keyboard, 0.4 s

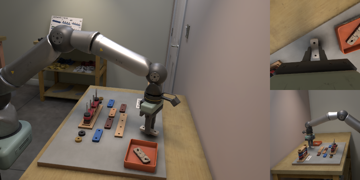R 95 457 736, 0 100 0, -48 0 -88, 25. Base. Camera 501, 3 38 93, 100 -8 0

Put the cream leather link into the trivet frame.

> a51 r55 w22 e18 x2
